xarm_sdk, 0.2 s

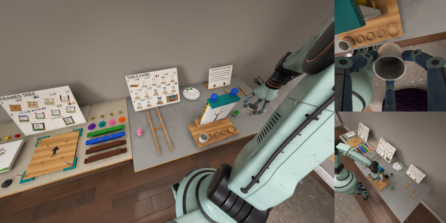R 280 -383 1081, -2 2 -100, -68 -74 0, 50, tips 0 -33 147, 28 16 146, -30 17 147. Base. Head -17 53. Camera 40 189 1562, 58 -18 -79, -30 -96 0
arm.set_servo_cartesian([280.0, -383.1, 1080.6, 179.9, 1.5, -42.7])
arm.set_gripper_position(300)
arm.move_thumb(0.0, -32.7, 146.5)
arm.move_index(28.0, 16.0, 146.1)
arm.move_middle(-29.8, 16.6, 146.8)
base.move(0.0, 0.0, 0.0)
head.move(-17.2, 52.6)

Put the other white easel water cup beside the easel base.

arm.set_servo_cartesian([279.7, -384.0, 1071.6, 180.0, 1.6, -42.7])
arm.set_gripper_position(211)
arm.move_thumb(0.0, -23.7, 143.8)
arm.move_index(18.8, 10.4, 143.1)
arm.move_middle(-18.3, 9.2, 142.8)
base.move(0.0, -0.4, 0.0)
head.move(-17.1, 52.6)
